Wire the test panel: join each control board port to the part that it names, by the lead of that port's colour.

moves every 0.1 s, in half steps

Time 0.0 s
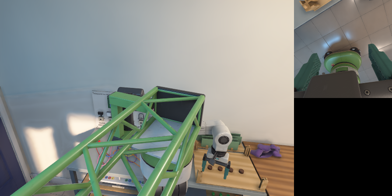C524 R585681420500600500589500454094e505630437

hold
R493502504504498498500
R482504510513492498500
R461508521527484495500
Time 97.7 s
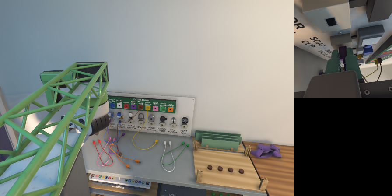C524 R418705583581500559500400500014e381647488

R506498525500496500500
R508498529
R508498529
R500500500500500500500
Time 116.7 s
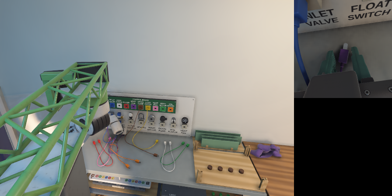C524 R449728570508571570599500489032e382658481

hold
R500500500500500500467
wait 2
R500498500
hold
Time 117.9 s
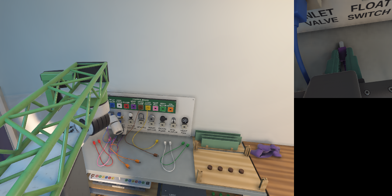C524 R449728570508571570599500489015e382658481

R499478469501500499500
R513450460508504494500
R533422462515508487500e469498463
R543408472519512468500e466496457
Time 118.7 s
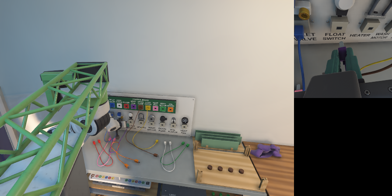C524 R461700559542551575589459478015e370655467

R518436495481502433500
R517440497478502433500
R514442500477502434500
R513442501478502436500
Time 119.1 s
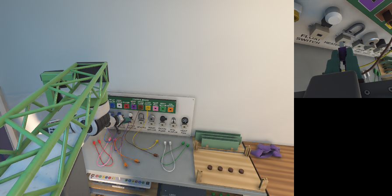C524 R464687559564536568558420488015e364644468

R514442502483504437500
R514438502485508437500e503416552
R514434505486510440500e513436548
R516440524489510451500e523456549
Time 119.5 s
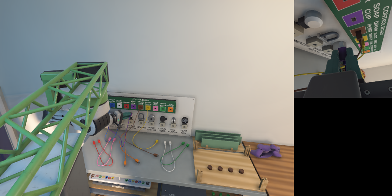C524 R467674559578511562516401497015e364626479

R517452546493508466500e533472553
R513472551498504482500e531480546
R507490539e523494530
R502500521
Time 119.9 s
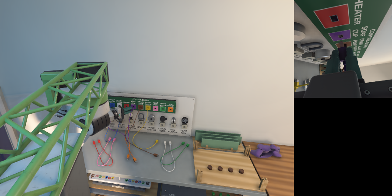C524 R469667569581500559500400500015e370622488

R502500507
hold
hold
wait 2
R499500501
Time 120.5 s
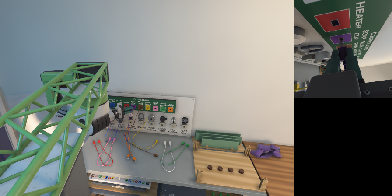C524 R470667570581500559500400500015e371622489

R499500504
R502500507
R502498510
R503498511
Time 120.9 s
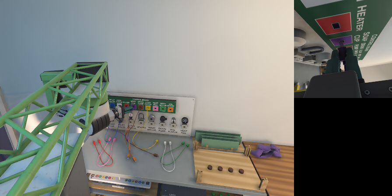C524 R470668571581500559500400500015e371622490

R503498511
R503500511
R502500513
R502500516500498500500
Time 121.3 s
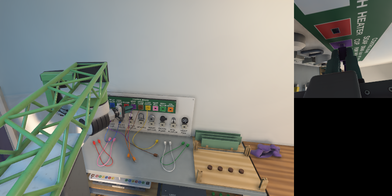C524 R470667573581500558500400500015e373621491

R502500516
R503500520
R503500523
R504500525
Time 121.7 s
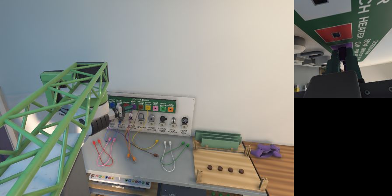C524 R470667574582500558500400500015e374621492

R502500524
R504500528
R501502501500500500500
R500500503500496500500
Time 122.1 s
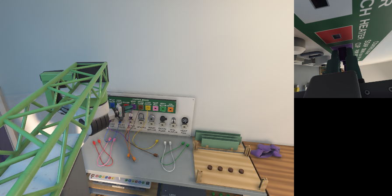C524 R470667574583500556500400500015e374620493

hold
hold
hold
hold
R500500503500496500500
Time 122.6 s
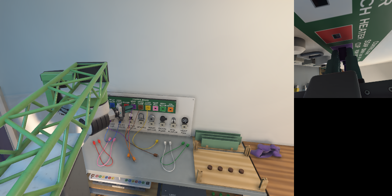C524 R470667574582500557500400500014e374621493

R499500501
R497500497500496500500
hold
hold
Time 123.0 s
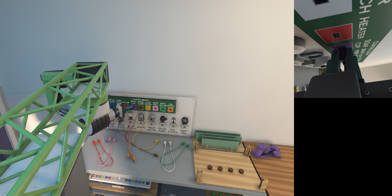C524 R471667574581499559500400500014e373622492

R497500497500498500515
hold
hold
hold
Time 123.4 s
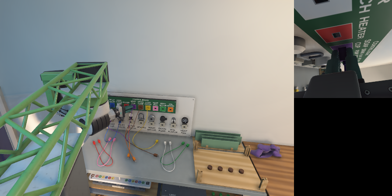C524 R470667574581499559499400500019e373622491

R497500497
hold
hold
hold
R491498483
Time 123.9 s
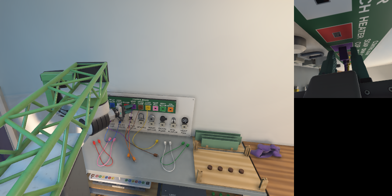C524 R470668574580499559500400500029e373622491

R483492462
R475480430500500503500
R480470407500500506500
R499474408499500521500e447486428
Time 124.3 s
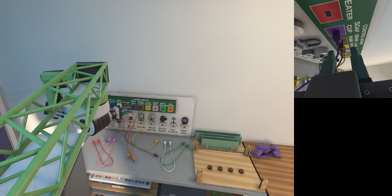C524 R466664561580501560502400500029e364621480

R520484420498500540500e461504436
R529496437497500550500
R524506448496500551500e492556459
R523516453494500553500e504566476
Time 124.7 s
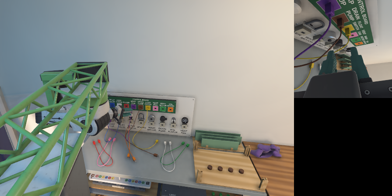C524 R471663547575527560533406502029e358627469

R518522451493502554540e513544501
R511528450490502557540e518498533
R507536443488504560540e523460560
R500546436486506564540e533434581
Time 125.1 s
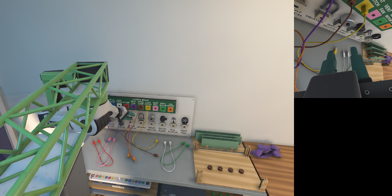C524 R473668536559559556568427506030e362629473

R490552432482510566540e542430587
R475556427478514564540e544454572
R464560422473520563500e548466562
R450564422472526559500e532480542
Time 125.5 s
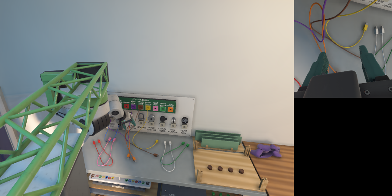C524 R469680521529586541594466505066e370619488

R438566425472530553500e522494523
R432568433473530543500e507498507
R435566441477528533500
R454554462484518520500
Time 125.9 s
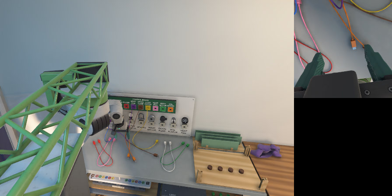C524 R456694506506598520599497487079e372618491

R477540481
R493522493
hold
hold
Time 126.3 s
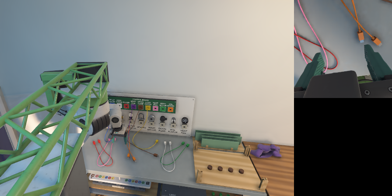C524 R453699504503598517599500484079e371619490

R503496508503500500500
R505494518508500500500
R508488535525500496500
R511484549541500495500
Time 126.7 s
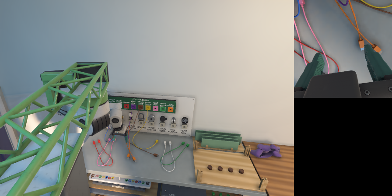C524 R454697509505596529599500484079e371619490

R513480553548500493500
R511480552545500493500e497512494
R508484538530500495500
R505490524514500497500
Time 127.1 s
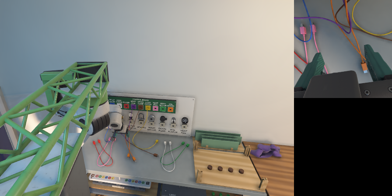C524 R456694519508584553599501484079e371622489

R503496511
hold
hold
hold
R507498498500498500500
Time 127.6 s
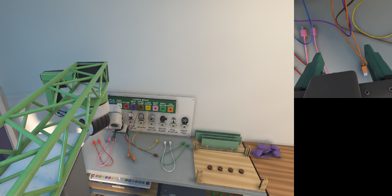C524 R456694520509584554599500484079e371622489

R518498498500494500500
R531498496500478500500
R540496496500462500500e574556553
R542496496500452500500e592564557
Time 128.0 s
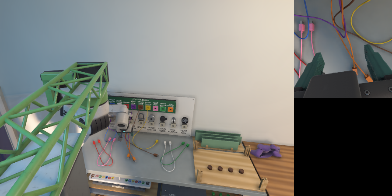C524 R463693519498584554600500503079e380630496

R542496496500448500500e601558554
R542498493500450500500e603534554
R542498493500458500500e598504554
R532496498501474501500e572488540
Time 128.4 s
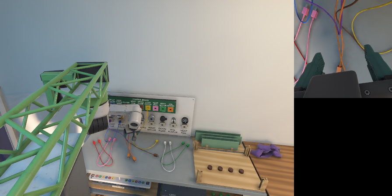C524 R472693518481584551593500536079e401637507

R521496498501488501500e540488524
R510498498e517490511
hold
hold
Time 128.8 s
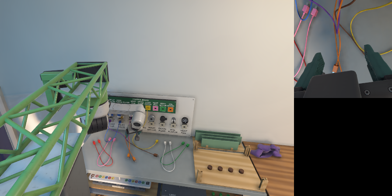C524 R474693518479584551592500538079e407635510

R500500500
R501500499500500500460
R501502490499500499460e503496503
R502506477496500499460e507492507
R504512457490498496500e513486510
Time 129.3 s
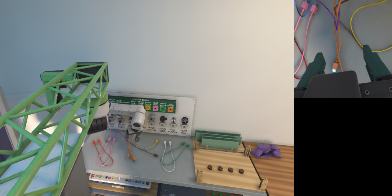C524 R474693516479584549592500538074e407634511

R508518442483494492460e516480512
R509524432476492488464e509482508
R508532433468488484500e490504493
R506548447464488483500e465530476
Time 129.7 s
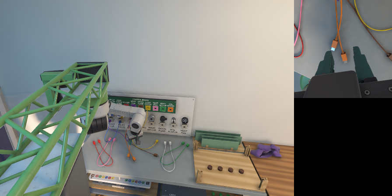C524 R476700501485594530589499545036e408632512

R503564465467488483500e454548465
R502568474474490487500
R502562477481494491500
R502544483489498495500
